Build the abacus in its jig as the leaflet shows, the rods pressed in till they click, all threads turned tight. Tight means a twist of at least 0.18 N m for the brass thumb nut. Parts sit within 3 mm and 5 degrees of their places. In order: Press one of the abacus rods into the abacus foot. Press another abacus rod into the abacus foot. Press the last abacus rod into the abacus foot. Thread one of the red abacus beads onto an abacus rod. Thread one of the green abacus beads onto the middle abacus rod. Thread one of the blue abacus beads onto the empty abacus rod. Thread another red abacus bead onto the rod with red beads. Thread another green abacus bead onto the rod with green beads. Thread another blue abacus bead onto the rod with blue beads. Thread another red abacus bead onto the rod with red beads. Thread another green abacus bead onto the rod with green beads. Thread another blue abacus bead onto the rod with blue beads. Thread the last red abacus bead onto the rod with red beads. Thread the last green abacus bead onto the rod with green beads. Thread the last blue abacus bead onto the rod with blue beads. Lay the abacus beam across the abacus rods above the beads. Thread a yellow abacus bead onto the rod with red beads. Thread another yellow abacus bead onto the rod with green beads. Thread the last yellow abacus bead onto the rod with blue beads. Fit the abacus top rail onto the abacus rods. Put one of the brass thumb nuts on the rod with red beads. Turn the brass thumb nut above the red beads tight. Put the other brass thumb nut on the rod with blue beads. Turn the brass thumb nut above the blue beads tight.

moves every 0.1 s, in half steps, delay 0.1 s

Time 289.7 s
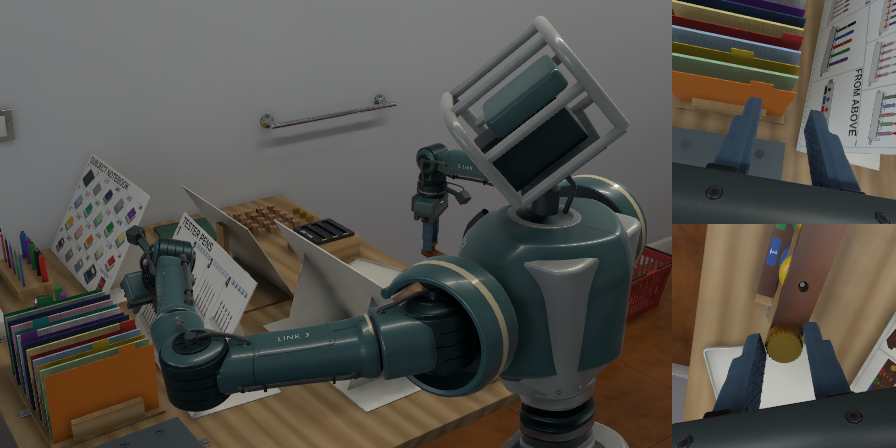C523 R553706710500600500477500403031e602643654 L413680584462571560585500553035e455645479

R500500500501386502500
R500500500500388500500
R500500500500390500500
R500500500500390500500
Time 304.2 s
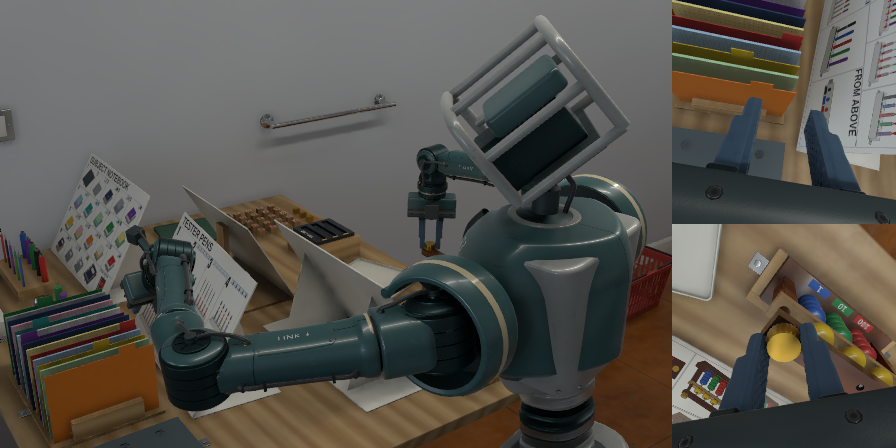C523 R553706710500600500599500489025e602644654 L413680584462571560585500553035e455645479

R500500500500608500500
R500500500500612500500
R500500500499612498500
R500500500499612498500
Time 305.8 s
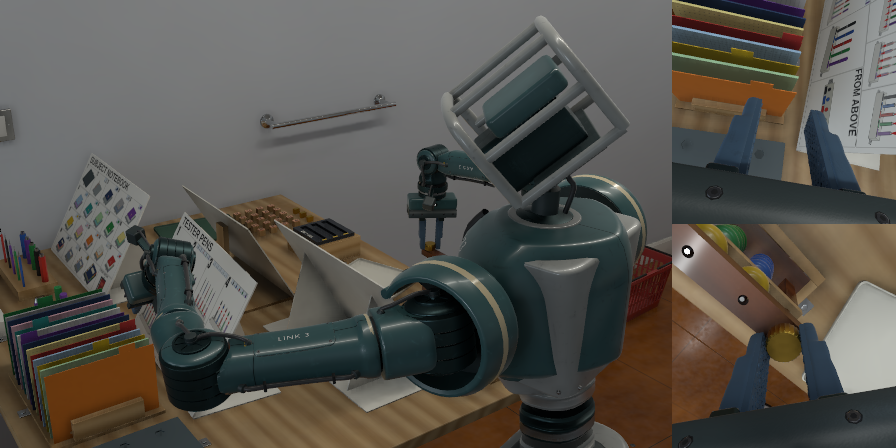C523 R553706710500600500400500506025e602644654 L413680584462571560585500553035e455645479

R500500500499612498500
R500500500499612498500
R500500500501612497500
R500500500501612497500
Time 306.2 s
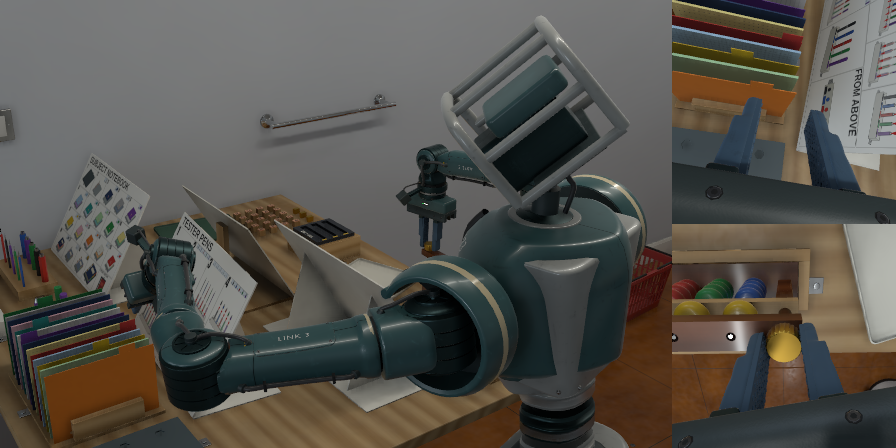C523 R553706710500600500435500576025e602644653 L413680584462571560585500553035e455645479

R500500500500612500500
R500500500500606500506
R500500500500568500500
R500500500500528500500
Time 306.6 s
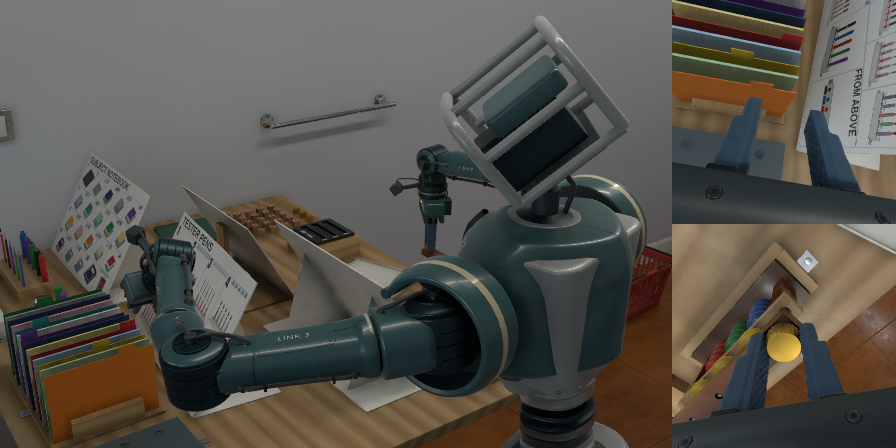C523 R553706710500600500507500600026e602644653 L413680584462571560585500553035e455645479

hold
hold
hold
R502500499500492500500
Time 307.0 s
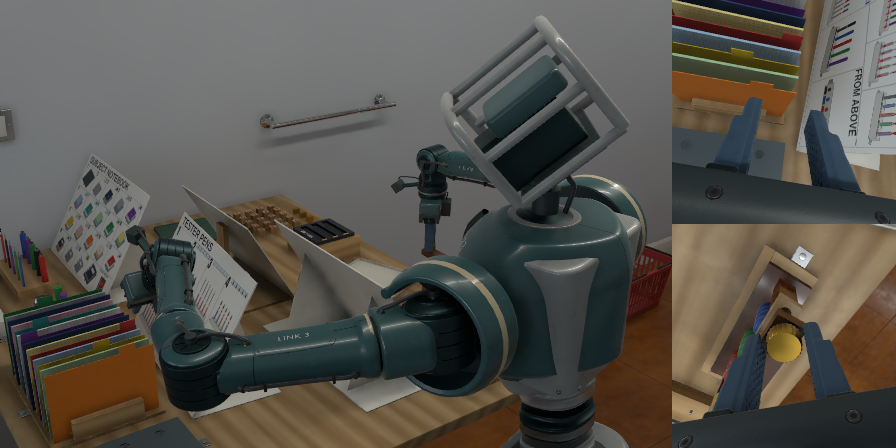C523 R553706710500600501520500598031e602644653 L413680584462571560585500553035e455645479

R500500500500456500500
R500500500500416500500e498494501
R500500500500394500500
R500500500500388500500
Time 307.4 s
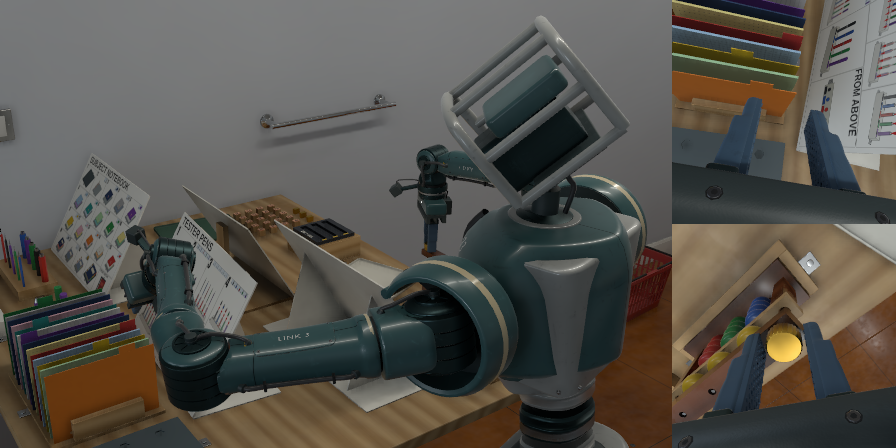C523 R553706710500600500480500598031e602644654 L413680584462571560585500553035e455645479

R500500500500388500500
R500500500500388500500
R500500500498388501500
R500500500499386503500
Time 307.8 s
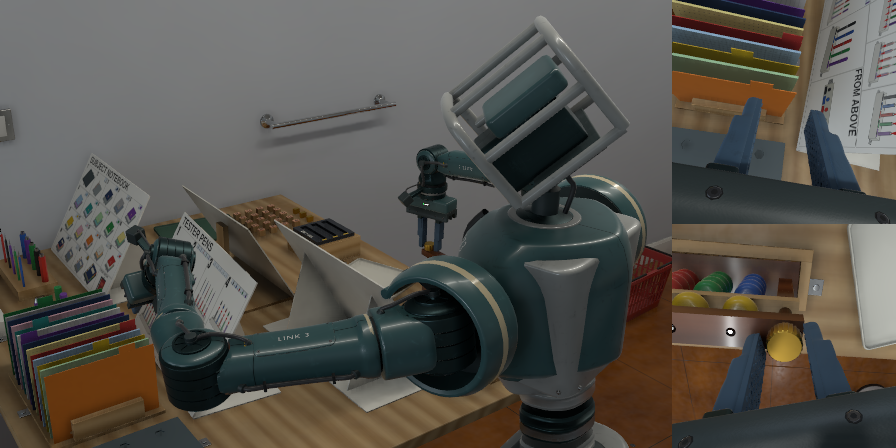C523 R553706710500600500411500546031e602644654 L413680584462571560585500553035e455645479

R498500501501386502500
R500500500501388502500
R500500500500388500500
R500500500500388500500
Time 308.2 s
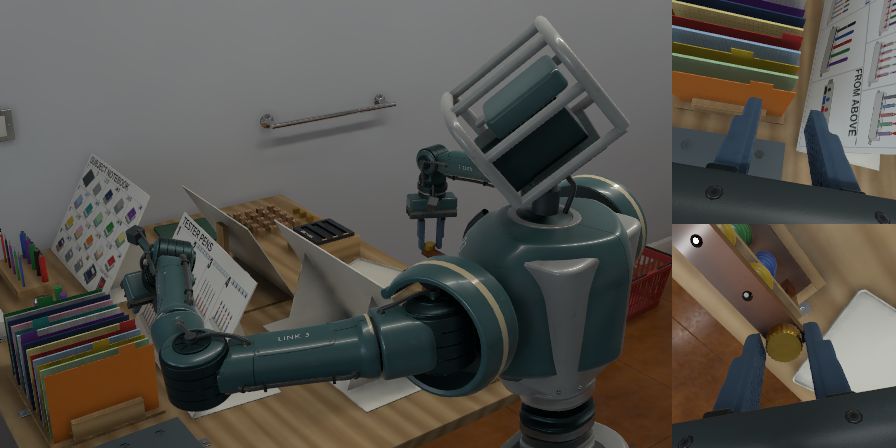C523 R553706710500600500406500467031e602644653 L413680584462571560585500553035e455645479

R500500500501388502500
R500500500501388502500
R500500500501388502500
R500500500500388500500
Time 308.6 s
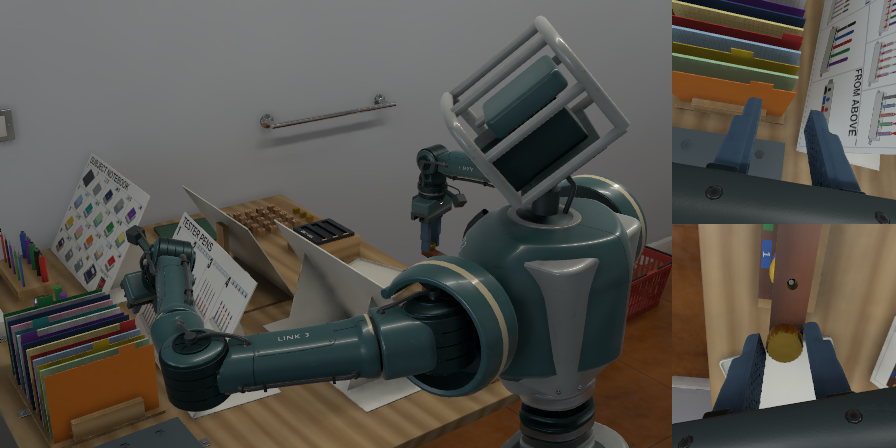C523 R553706710500600500449500414031e602644653 L413680584462571560585500553035e455645479

R500500500500388500500
R500500500500388500500
R500500500499388503500
R500500500499388503500
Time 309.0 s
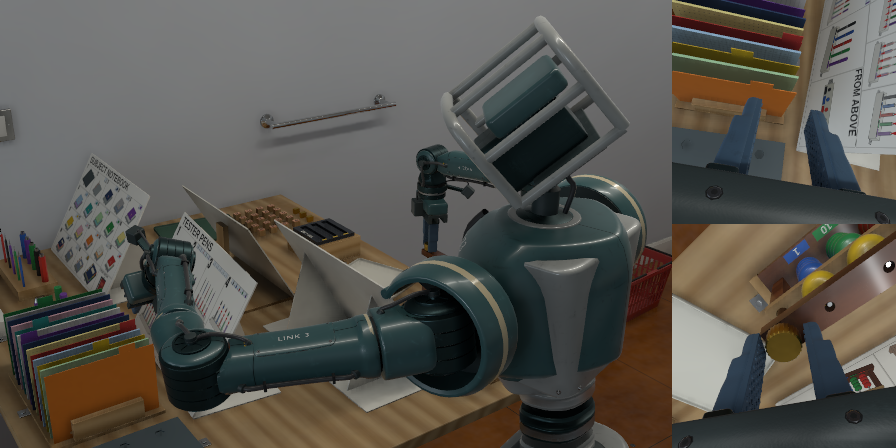C523 R553706710500600500536500407031e602644653 L413680584462571560585500553035e455645479

R500500500500386500500
R500500500500388500500
R500500500500388500500e498492501
R500500500501396502500
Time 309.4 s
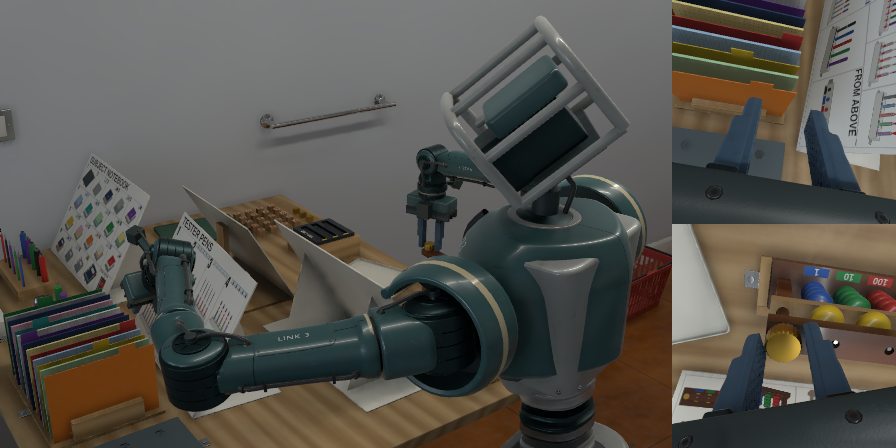C523 R553706710500600500588500452031e602644653 L413680584462571560585500553035e455645479

R500500500501432502500
R500500500500472500500
hold
R500500500500500500492
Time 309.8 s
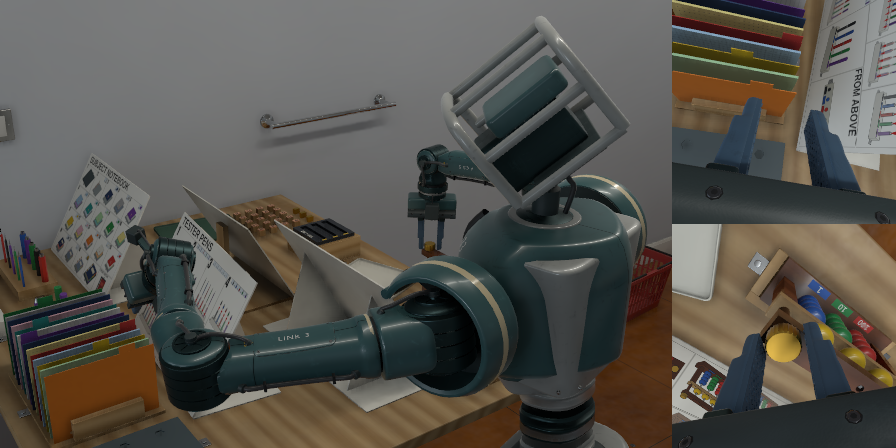C523 R553706710500600500600500491031e602643654 L413680584462571560585500553035e455645479

hold
hold
hold
R500500500499508498500
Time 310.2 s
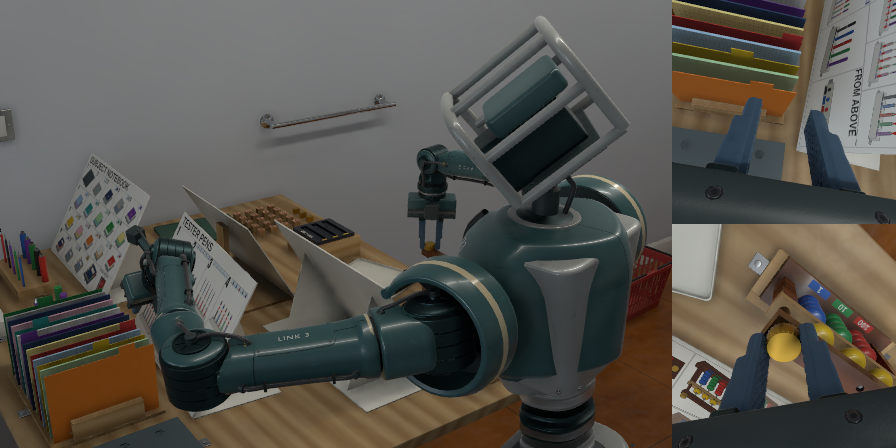C523 R553706710500600500600500491025e602643654 L413680584462571560585500553035e455645479

R500500500499546498497
R500500500500586500500
R500500500500608500500
R500500500499612498500
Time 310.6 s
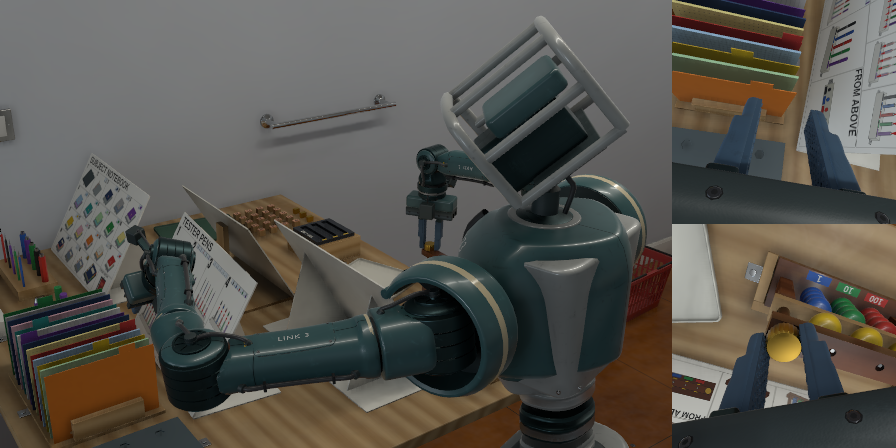C523 R553706710500600500588500453025e602644654 L413680584462571560585500553035e455645479

R500500500499612498500
R500500500500612500500
R500500500500612500500
R500500500499612498500
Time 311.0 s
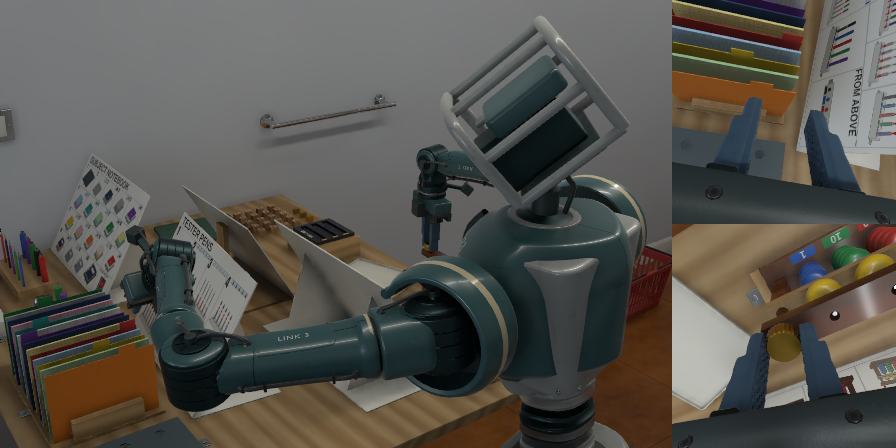C523 R553706710500600500518500402025e602644654 L413680584462571560585500553035e455645479

R500500500499614498500
R500500500499612498500
R500500500502612499500
R500500500501614497500
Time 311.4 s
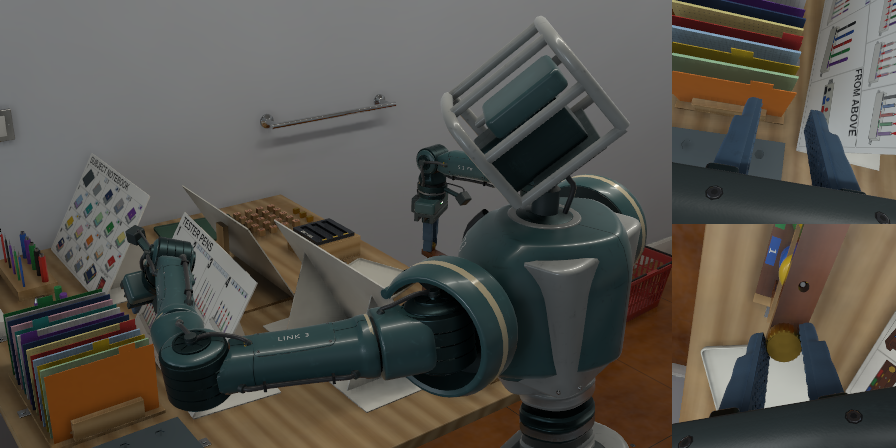C523 R553706710500600500450500414025e602644654 L413680584462571560585500553035e455645479

R500500500500612500500
R500500500500612500500
R500500500500612500500
R500500500499612498500
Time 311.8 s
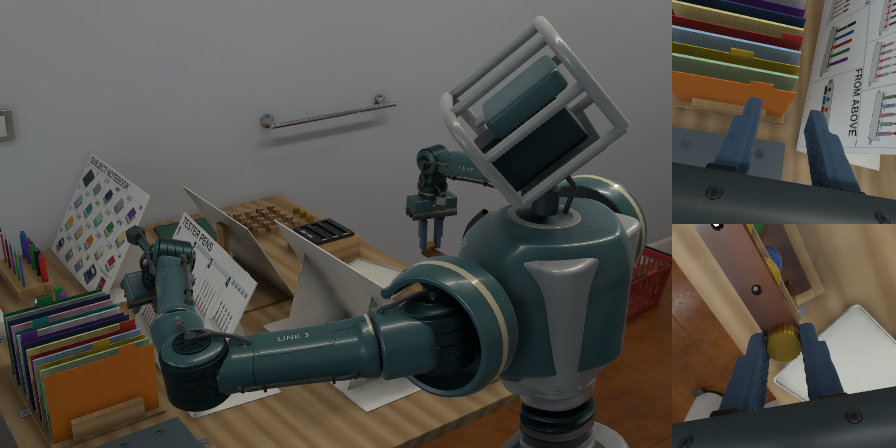C523 R553706710500600500403500476025e602644653 L413680584462571560585500553035e455645479

R500500500499612498500e499494498
R500500500499614498500
R500500500499612498500
R500500500499612498500
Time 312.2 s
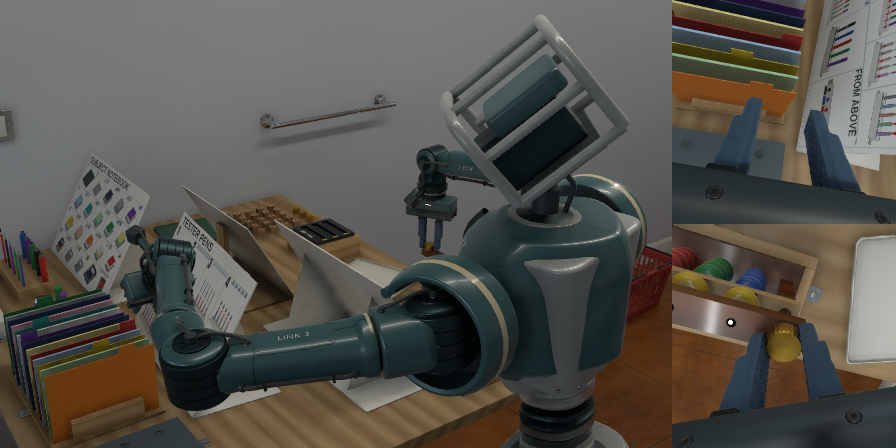C523 R553706710500600500421500562025e602644653 L413680584462571560585500553035e455645479

R500500500499612498500
R500500500500614500500
R500500500499612498500
R500500500499606498500
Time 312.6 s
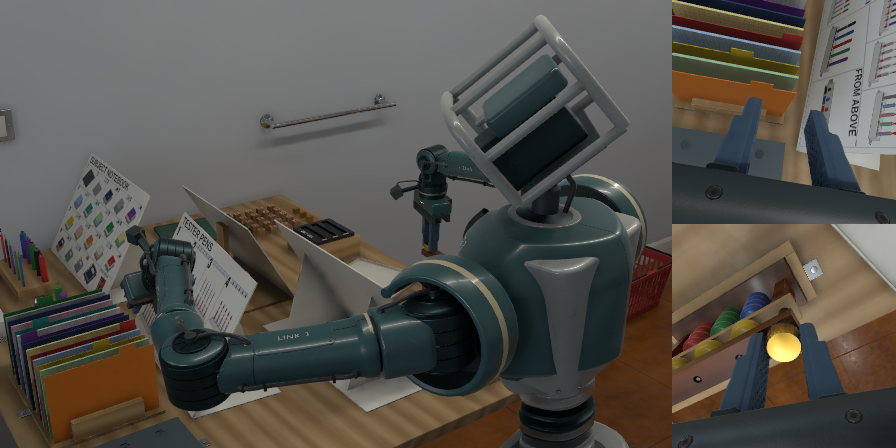C523 R553706710500600500480500598025e602644653 L413680584462571560585500553035e455645479

R500500500499568498500
R500500500500528500500
hold
hold
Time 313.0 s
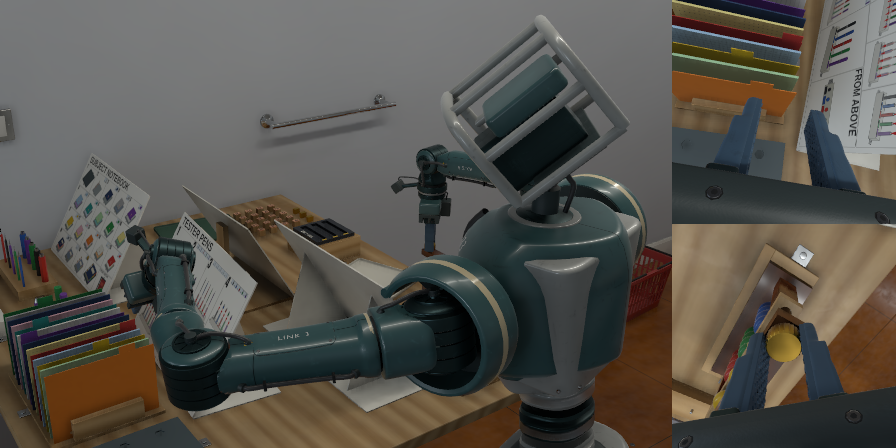C523 R553706710500600500520500598025e602644653 L413680584462571560585500553035e455645479

R500500500500498500506
hold
hold
hold
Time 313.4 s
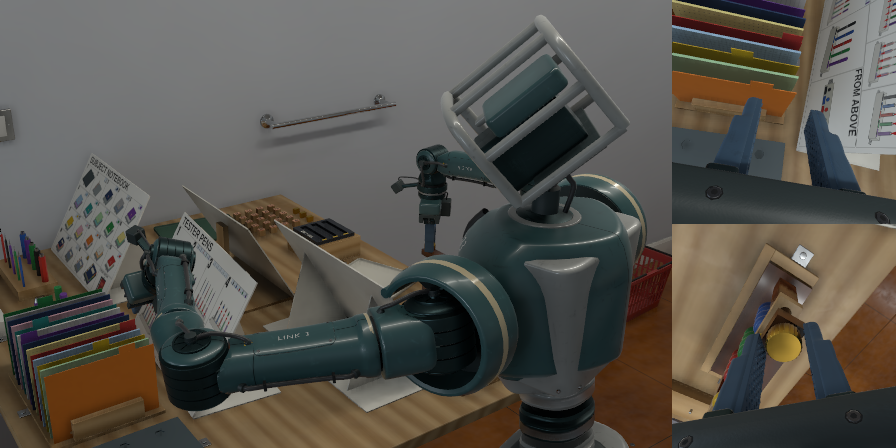C523 R553706710500600500519500598031e602644653 L413680584462571560585500553035e455645479

R500500500500494500500
R500500500500456500500
R500500500500414500500
R500500500501392502500
R500500500501390502500
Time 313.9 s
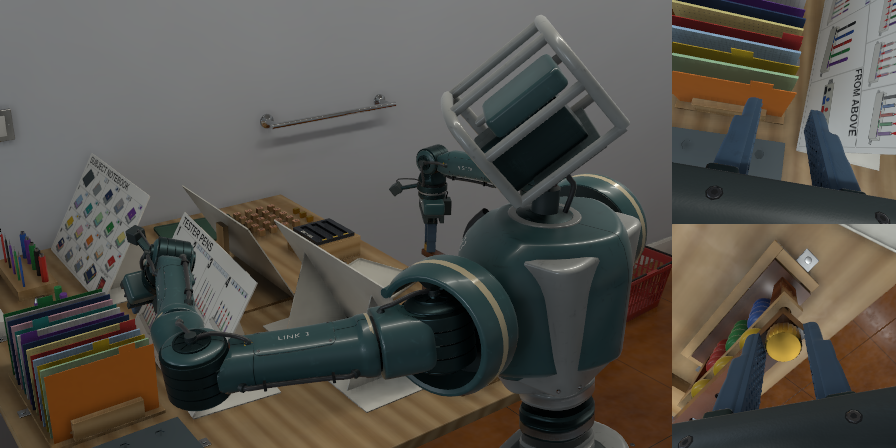C523 R553706710500600500489500599031e602644653 L413680584462571560585500553035e455645479

R500500500500388500500
R500500500500388500500
R500500500500388500500
R500500500501388502500
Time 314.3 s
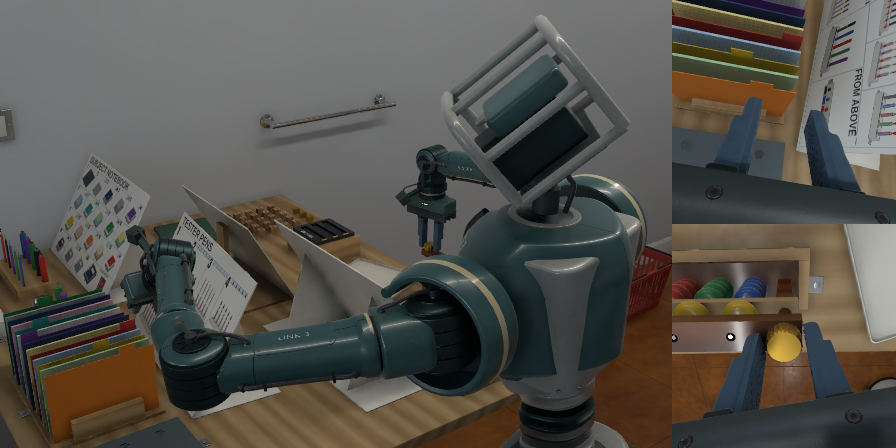C523 R553706710500600500421500562031e602644653 L413680584462571560585500553035e455645479

R500502500501388502500
R500502500500388500500
R500500500500386500500
R500500500500388500500
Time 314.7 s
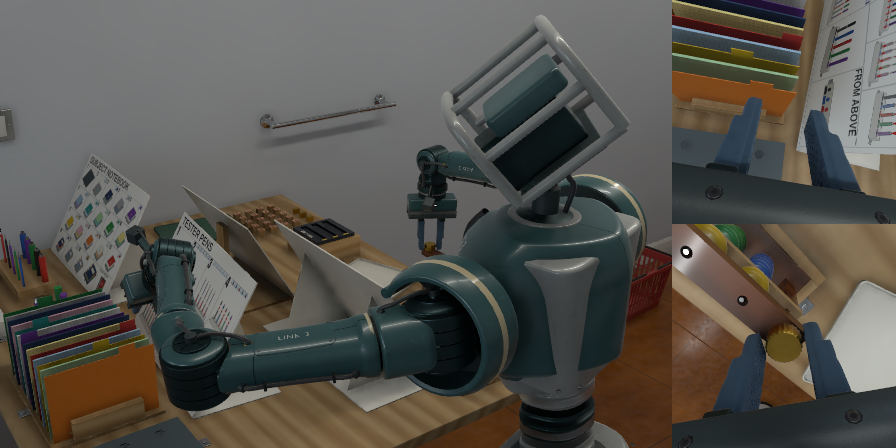C523 R553707710500600500401500487031e602645653 L413680584462571560585500553035e455645479

R500500500499388503500
R500500500498388501500e497492499
R500500500500388500500
R500498500501388502500
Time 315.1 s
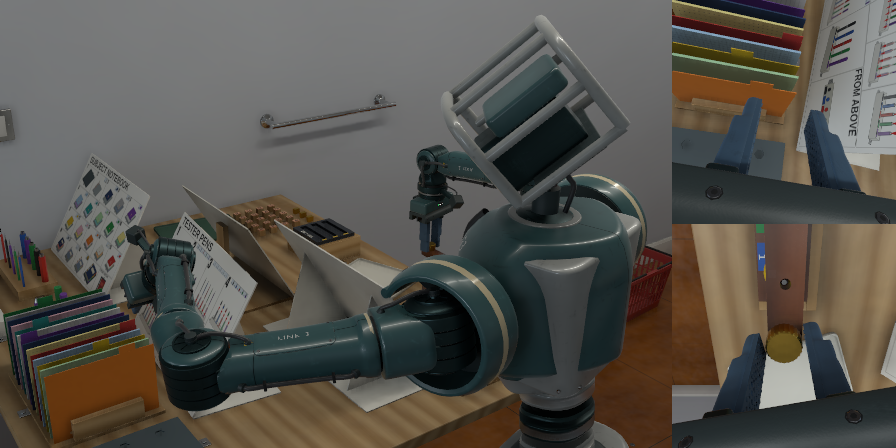C523 R553707710500600500441500420031e602644653 L413680584462571560585500553035e455645479

R500500500501388502500
R500500500501388502500
R500500500500388500500
R500500500500388500500
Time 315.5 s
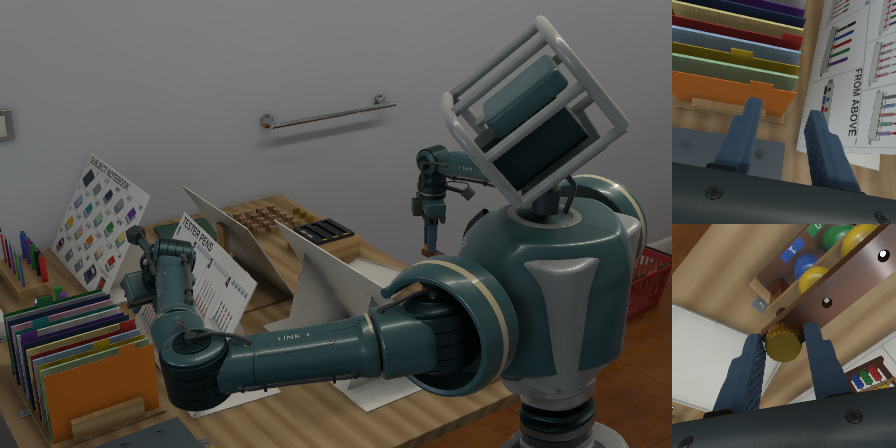C523 R553706710500600500517500401031e602644654 L413680584462571560585500553035e455645479

R500500500500386500500
R500500500498388501500
R500500500498390501500
R500500500501394502500
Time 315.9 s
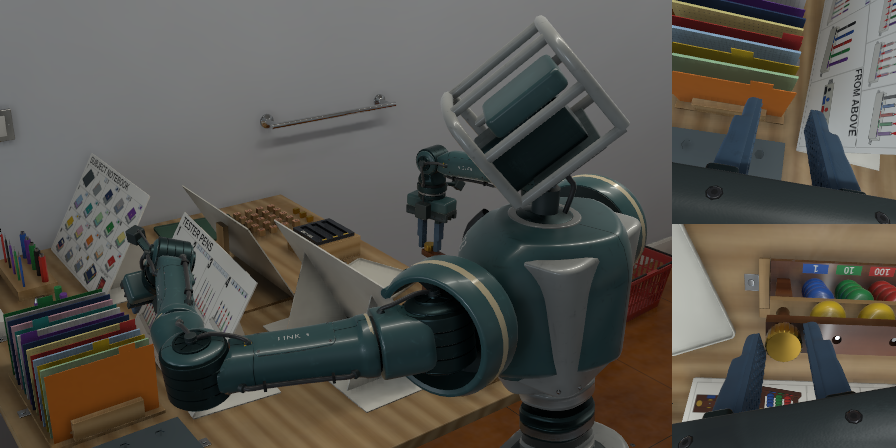C523 R553706710500600500582500443031e602644653 L413680584462571560585500553035e455645479

R500500500501432502500
R502500499500474500500
R500500500
R500500500500500500469
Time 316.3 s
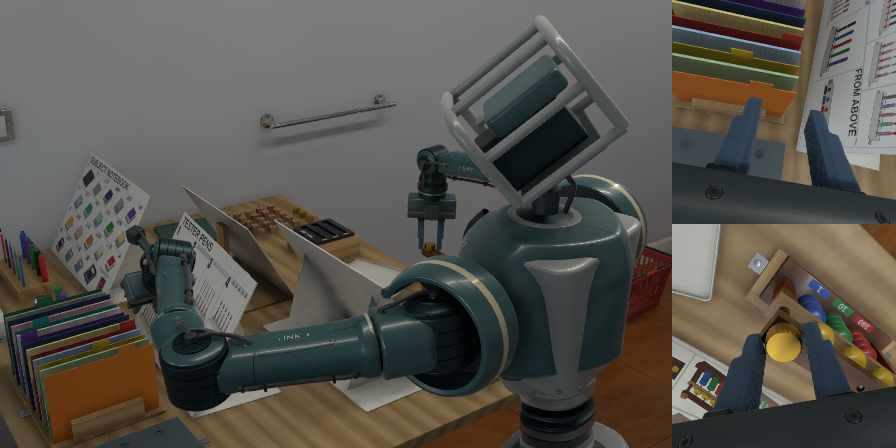C523 R553706710500600500600500490031e602644653 L413680584462571560585500553035e455645479

hold
hold
hold
R500500500500508500500
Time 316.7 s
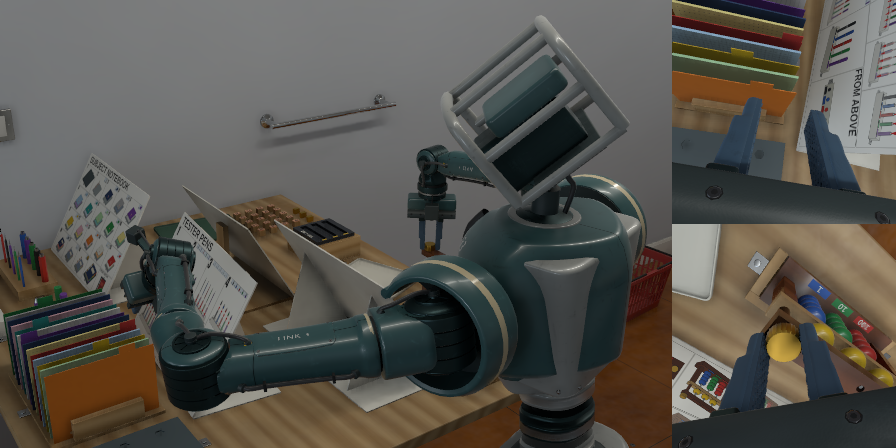C523 R553706710500600500600500490025e602644654 L413680584462571560585500553035e455645479

R500500500500542500500
R500500500499578498500
R500500500499598498500
R500500500499602498500
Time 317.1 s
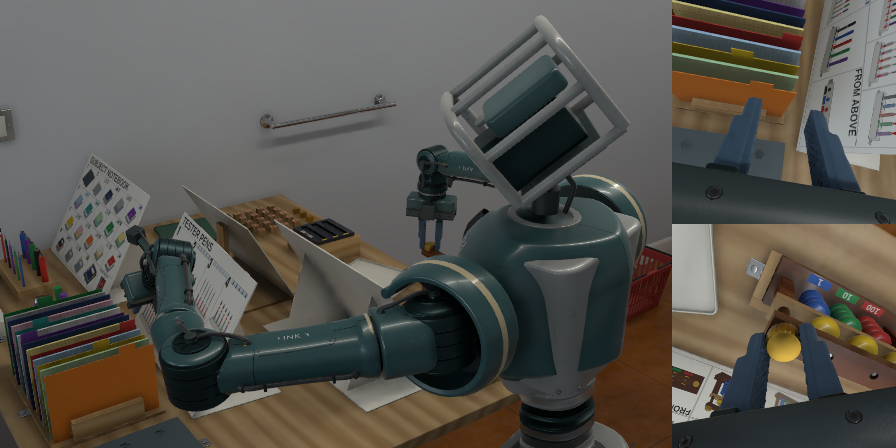C523 R553706710500600500593500463025e602644653 L413680584462571560585500553035e455645479

R500500500499604498500
R500500500499604498500
R500500500499602498500
R500500500499604498500
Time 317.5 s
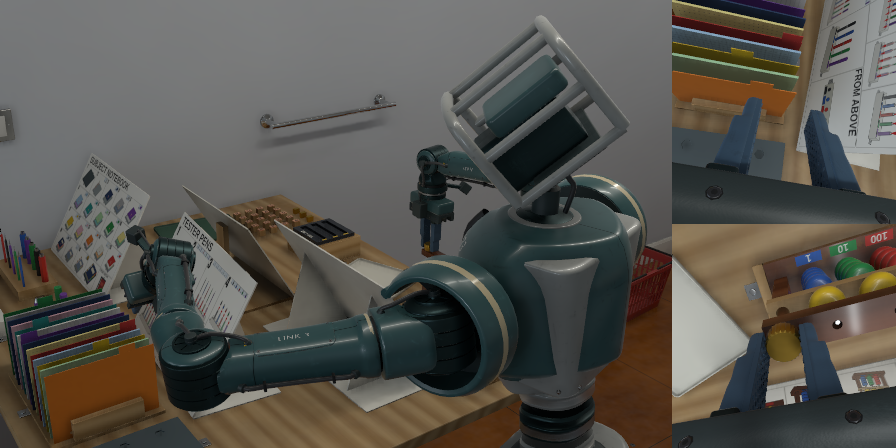C523 R553706710500600500536500407025e602644653 L413680584462571560585500553035e455645479

R500500500499604498500
R502500499499606498500
R500500500499604498500e496492501
R500500500499604498500
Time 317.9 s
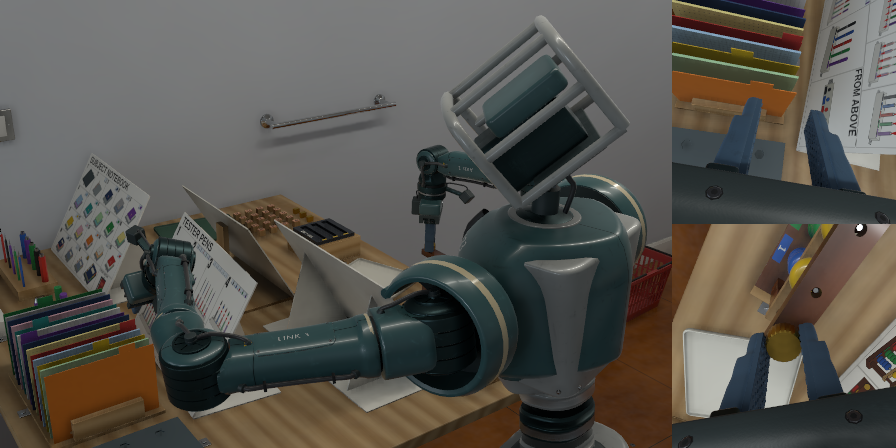C523 R553707710500600500463500407025e602644654 L413680584462571560585500553035e455645479

R500500500499602498500
R500500500499604498500
R500500500500604500500
R500500500500596500500
